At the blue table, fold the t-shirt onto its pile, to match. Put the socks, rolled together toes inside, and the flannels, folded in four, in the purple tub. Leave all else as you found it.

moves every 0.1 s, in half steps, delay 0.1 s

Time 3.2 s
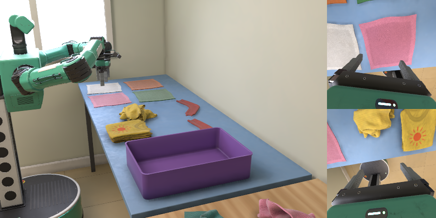C520 R411627707500600500533500406110e404585616 L402652820500600500498500400110e328609876

L512510519500528500500
L513512522500530500500
L513512522500532500500
L513512524500532498500e500504500
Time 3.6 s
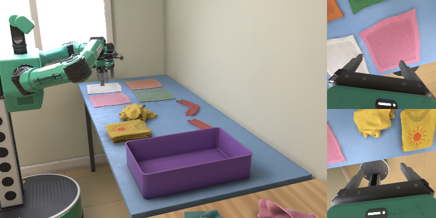C520 R411627707500600500533500406110e404585616 L405655824500600500475499403110e328610876

L513514522500532498500e500502500
L513516524500532500500e502506499
L513516522500532500500e504510499
L513516522500532500500e504510499
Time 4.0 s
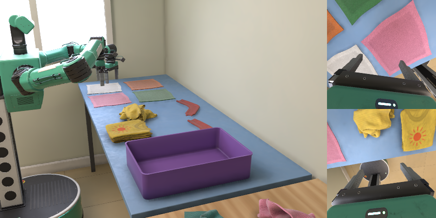C520 R411627707500600500533500406110e404585616 L409659830500600499452499412110e328612876

L511518521500532500500e504506499
L511518523502532499497
L511514521500532498500
L511516521500530500481
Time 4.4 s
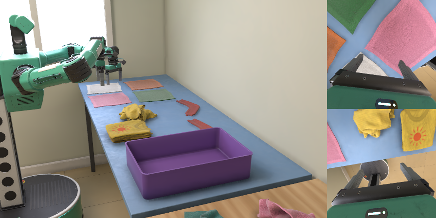C520 R411627707500600500533500406110e404585616 L412663834500600500432500426107e328613876

L512518519500528500500
L512520519500528500483
L510520517500526500500
L508520516500526498486
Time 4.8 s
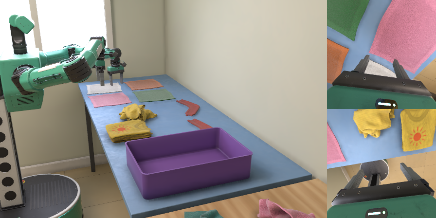C520 R411627707500600500533500406110e404585616 L414668839499600500418499442071e328615876

L506520516500524498500
L506520516500522500488
L507518514500520500500
L507516512500518500490
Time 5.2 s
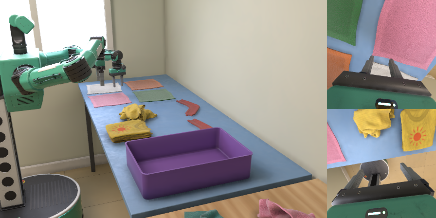C520 R411627707500600500533500406110e404585616 L416672842500600499409500458045e329617876

L506514510500516498500
L504514507500514498500
L501508504500508500500
hold
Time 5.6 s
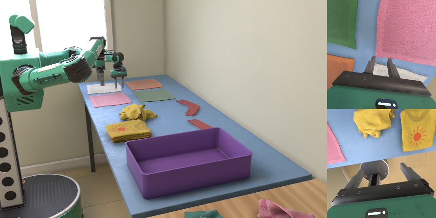C520 R411627707500600500533500406110e404585616 L418675844500600500406500467035e329619875

hold
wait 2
L496496499
hold
hold
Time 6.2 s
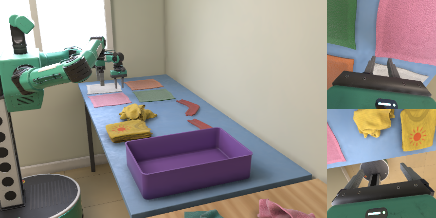C520 R411627707500600500533500406110e404585616 L417675844500600500406500467035e329618875

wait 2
R495500505501500502500
R488502514505500505500
R482502524510500511500e506504508
R473502535513500515500e506500508
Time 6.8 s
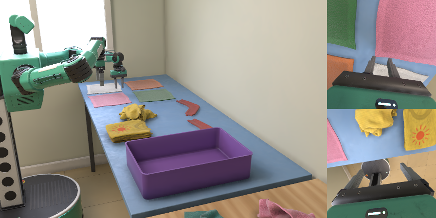C520 R409628710495600503533505406110e405586617 L417675844500600500406500467035e329618875

R468502546518502521500e509500514
R462502555521504524500e512504519
R456498562524506528500e512504519
R452492573527508535500e515506522
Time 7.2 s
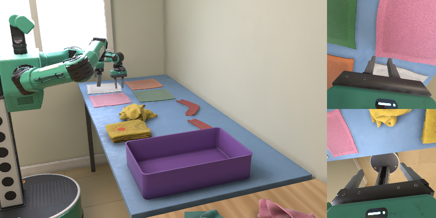C520 R401628722478596518528524407110e407586620 L417675844500600500406500467035e329618875

R450484581529510540500e516508527
R450476589531514542500e518510527 Le506494499
R452466596532520547500e519510531
R460456599531526551500e519510531
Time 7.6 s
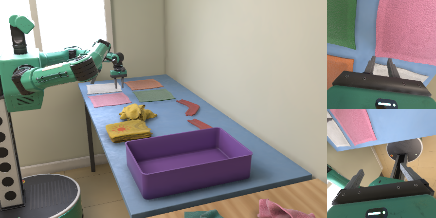C520 R391623741453578542506550413110e411587626 L417675844500600500406500467035e329617875

R469448602530530555500e519512533
R487442606529536558500e519514533
R505438608526542562500e520518536
R526440607522548563500e520518538
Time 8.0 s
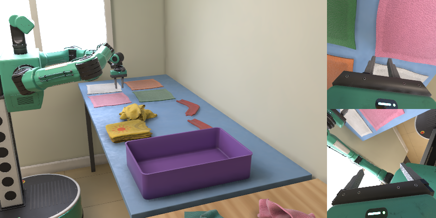C520 R388611764442543569461559430110e414589634 L417675844500600500406500467035e329617875

R547450604517554566500e519522540
R571464599513558567500e519526540
R593480592506562567500e519526542
R615492585502568570500e517524547
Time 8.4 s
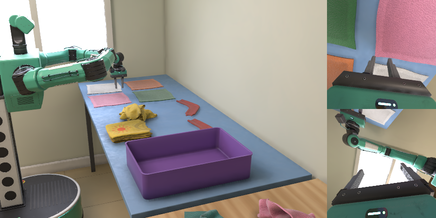C520 R402603786463512592413532462110e418592643 L417675844500600500406500467035e329617876

R632502577496570575500e517522551
R639522564492572578500
R637546547487572579500e514526553
R626572530481570578500e512528552
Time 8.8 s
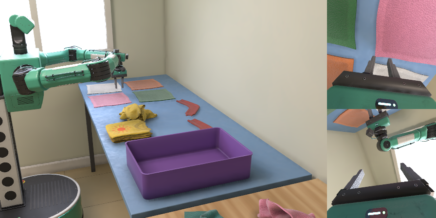C520 R432608801510510599404475512110e421596654 L417675844500600500406500467035e329617876

R608596514477568577500e511528558 L499496498
R585610498474564576500e508528551
R561614486472562575500e506522553
R539612476470560575500e503518554
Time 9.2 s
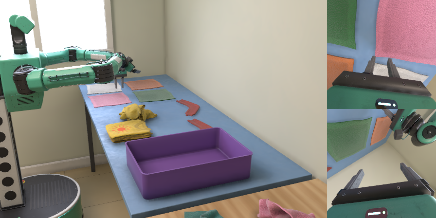C520 R452631802539544581448438559110e423602665 L417675844500600499406500467035e329617876

R517604473470560573500e502518560
R503590478473562572500e499518564
R495574485477568569500
R488560489481570561500
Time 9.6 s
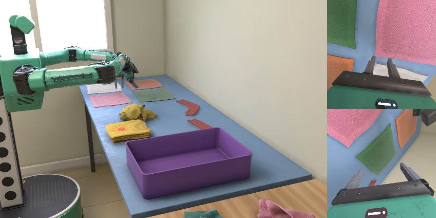C520 R454652797536579550517442579110e423605678 L417675844500600500406500467035e329618876

R480548491483568554500
R471538491483562545500
R465530490482556541500
R462524489481550535500
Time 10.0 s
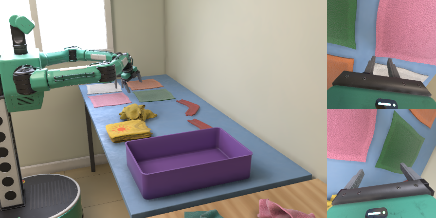C520 R448661796522595524570468564110e421608692 L417675844500600499406500467035e329618876

R461518491480544530500
R463512491482538524500
R467508492485532521500
R473504493488524516500
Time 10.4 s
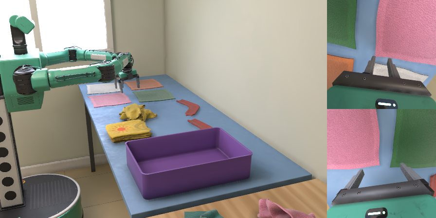C520 R441665795506600506590492542110e419609700 L417675844500600499406500467035e329618876

R479502495491518512500
R482500496492512508500
R491500496495508505500
hold
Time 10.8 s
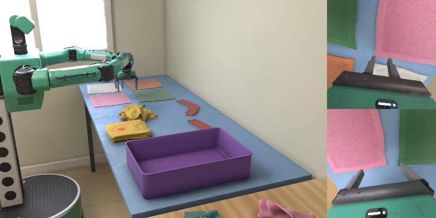C520 R437665794500600500595500533110e418610704 L417675844500600499406500467035e329618876

R499498498
hold
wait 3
R497496495
hold
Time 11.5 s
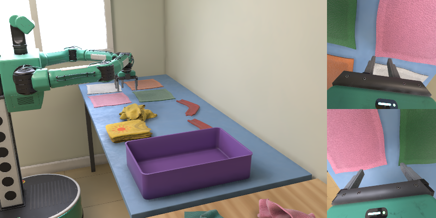C520 R437665794500600500595500532110e418610704 L417675844500600499406500467035e329618876

hold
hold
R499508496500500500484 L499502498
R500518492500500500460 L501508496
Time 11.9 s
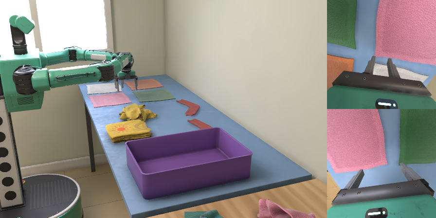C520 R437666794500600500595500532100e418610703 L417675844500600499406500467035e329618876

R500528490 L501512496502502500500
R500532492502500499465 L501512496
R500536492 L501514494
R499538494500498500486 L501516494
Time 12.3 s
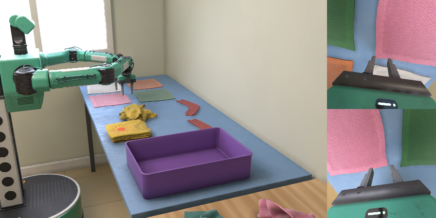C520 R437673792500600500595500532043e418614701 L418679844500600500405500468035e330619875

R499536496 L501516496
R499534498 L501514496
R499528498 L501512496
R499522498 L499508496
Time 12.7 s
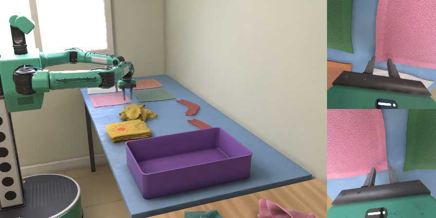C520 R438681792500600500594500533035e418619702 L419682843500600500405500468035e330621874

R499512498
L499500498
hold
hold
hold
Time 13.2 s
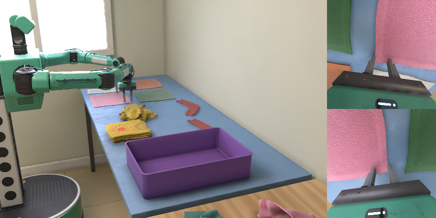C520 R438683792500600500594500533035e418620702 L418683843500600500405500468035e330621874

R499500498 L499500498
R499504498 L499502498
R499506498 L499504498
R499504498 L499504498
R499504498 L499504498
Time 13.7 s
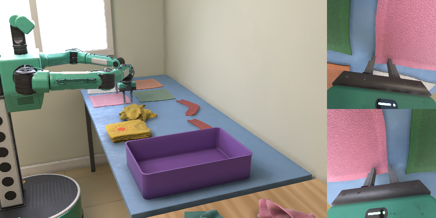C520 R437684792500600500594500533035e418621702 L418684843500600500405500468035e330622874

R499506498 L499504498
R499506498 L499506498
hold
hold
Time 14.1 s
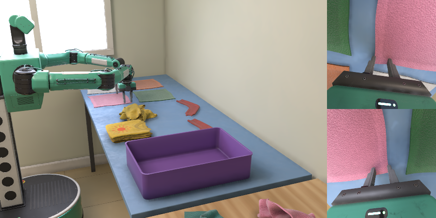C520 R437684792500600500594500533035e418621702 L418685843500600500405500468035e330622874

R499506498500500500492 L499504498500500500490
L497504497500500500490
R497504495500500500495 L495504497500500500491
R495504495 L494504499
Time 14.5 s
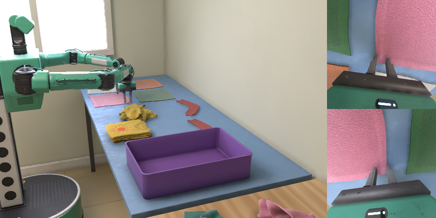C520 R437684792500600500594500533023e418621702 L418685843500600500405500468021e330622874

R493506494500500500493 L494504499502500500495
R493504496 L493504496
R493506494500500500493 L493504496500500500493
R493506494 L492504498
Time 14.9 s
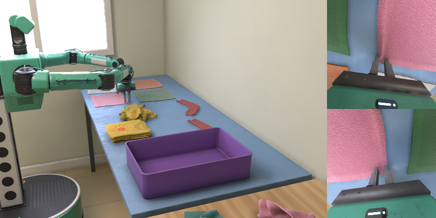C520 R436684792501600500594499533011e418621701 L417685842501600500405501468009e329622875

R493504494500502500496 L492504498500500502497
R493506494 L492504498
R493506494 L492504498
R493504494 L490504498
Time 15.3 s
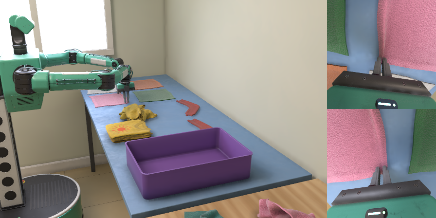C520 R435684791501600501595499533009e418621700 L416685842500600500405500468005e329622875

R493506494
L494504499
hold
hold
hold
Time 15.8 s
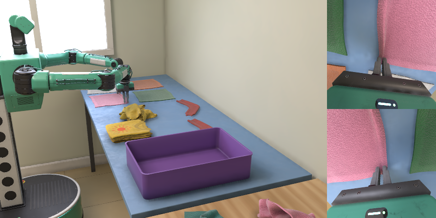C520 R435684791501600501595499533009e419621700 L416685842500600500405500468005e328622875

hold
R495496495500500500500 L494494499502498499500
R491486494501500496500 L490484498503498495500
R489476493501500494500 L488476497504500493500
R489468493501500494500 L487468495504500493500
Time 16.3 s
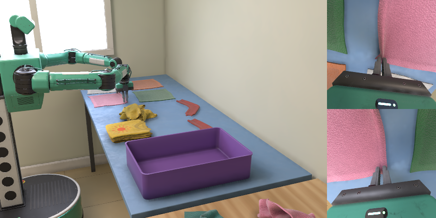C520 R433682791503600501594497533005e419620698 L414682842504600501406504467005e326621877

R488468491502500492495 L485466492504500493500
R484468490502500492500 L483466492504498493500
R480466489502500490500 L480466491504498491500
R478464489505500489500 L476464490505500489500
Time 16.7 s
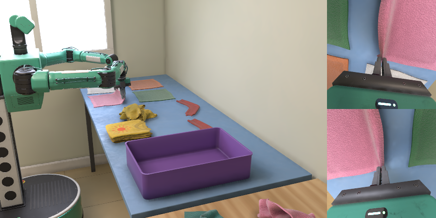C520 R430675789509600503594490532003e420615695 L411675840510599504406511467004e321619879

R472466487505498489500e506476485 L470464489505500489500
R468468486503498488500e503476486 L466466486505500489500
R467470484503500488500e503480488 L464470485505500489500
R463474483505500489500e503482488 L461474484505500489500
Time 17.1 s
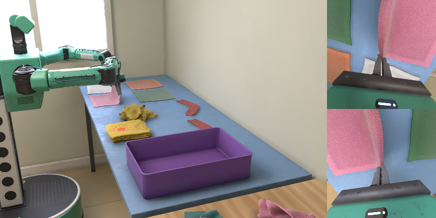C520 R424668787518598506593481533003e421610691 L404668838519598507408520467004e314616882

R459478482505500487500e501480488 L457478483505500487500
R456484479504500484500 L453482481505500487500e460500511
R454490479504500484500e501490494 L453490481505500487500e460496513
R453494481506500485500 L453496481506500485500
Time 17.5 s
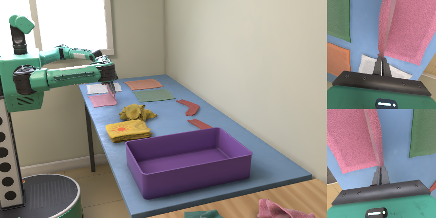C520 R414664783529595510590470532003e422605689 L394664834529595511410531468004e305615885

R454508479505500487500 L451508480505500487500
R457508481503500486500 L455508483505500487500
R459518482503500486500 L459516484505500487500
R463522485505500487500 L462522487505500487500
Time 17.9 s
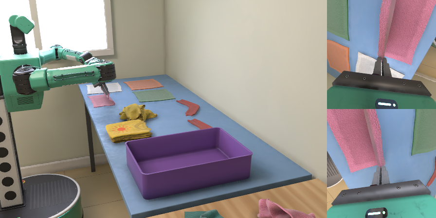C520 R405667780538591514586460531003e422606689 L385667830539591514414541470004e295617886

R467526484505500487500 L466526488505500489500
R471528485503500486500 L468528486505500489500
R476528488503502488500 L474528490505500489500
R480526491503502488500 L478528491504500491500
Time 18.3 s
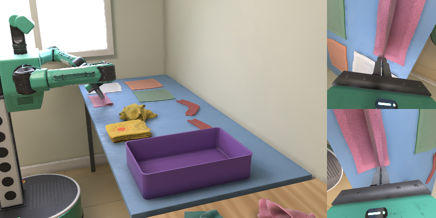C520 R398673777546587516582451529003e421609691 L378673828547587517418550471004e289620887

R483526492502500490500 L481528493504500491500
R488526491502500490500 L485526494504500491500
R490524491504500493500 L489524495504500493500
R491520494504500493500e497506512 L491520496503500495500
